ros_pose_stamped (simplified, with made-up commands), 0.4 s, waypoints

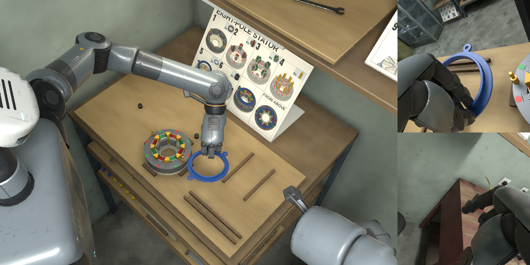R 554 -243 495, 0 0 -100, 100 0 0, 71, tips 17 -13 122, 29 105 124, 6 44 75, -13 40 67. L 481 268 103, 0 -1 -100, 37 93 0, 0, tips 17 -38 123, 24 -55 124, 6 -55 124, -13 -42 57. Base. Camera 241 -393 1200, 17 55 -82, 95 -31 -1
right_pose: {position: {x: 0.5545, y: -0.2426, z: 0.4946}, orientation: {x: -0.707, y: -0.707, z: 0.000, w: 0.000}}
right_gripper: {position: 0.0709}
right_thumb: {thumb_x: 0.0168, thumb_y: -0.0130, thumb_z: 0.1218}
right_index: {index_x: 0.0290, index_y: 0.1049, index_z: 0.1235}
right_middle: {middle_x: 0.0056, middle_y: 0.0441, middle_z: 0.0754}
right_ring: {ring_x: -0.0131, ring_y: 0.0398, ring_z: 0.0673}
left_pose: {position: {x: 0.4809, y: 0.2681, z: 0.1031}, orientation: {x: 0.189, y: 0.982, z: -0.003, w: 0.003}}
left_gripper: {position: 0.0005}
left_thumb: {thumb_x: 0.0166, thumb_y: -0.0377, thumb_z: 0.1229}
left_index: {index_x: 0.0242, index_y: -0.0548, index_z: 0.1243}
left_middle: {middle_x: 0.0056, middle_y: -0.0546, middle_z: 0.1240}
left_ring: {ring_x: -0.0135, ring_y: -0.0420, ring_z: 0.0568}
base: {forward: 0.0000, left: 0.0000, turn_left: 0.000}

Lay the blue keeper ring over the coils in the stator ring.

right_pose: {position: {x: 0.5546, y: -0.2431, z: 0.4945}, orientation: {x: -0.707, y: -0.707, z: 0.000, w: 0.000}}
right_thumb: {thumb_x: 0.0168, thumb_y: -0.0127, thumb_z: 0.1219}
right_index: {index_x: 0.0291, index_y: 0.1049, index_z: 0.1235}
right_middle: {middle_x: 0.0056, middle_y: 0.0441, middle_z: 0.0753}
right_ring: {ring_x: -0.0131, ring_y: 0.0397, ring_z: 0.0676}
left_pose: {position: {x: 0.4517, y: 0.2966, z: 0.1092}, orientation: {x: 0.517, y: 0.855, z: 0.004, w: 0.034}}
left_gripper: {position: 0.0000}
left_thumb: {thumb_x: 0.0187, thumb_y: -0.0531, thumb_z: 0.1170}
left_index: {index_x: 0.0232, index_y: -0.0475, index_z: 0.1214}
left_middle: {middle_x: 0.0056, middle_y: -0.0471, middle_z: 0.1203}
left_ring: {ring_x: -0.0133, ring_y: -0.0417, ring_z: 0.0570}
base: {forward: 0.0000, left: 0.0001, turn_left: 0.000}
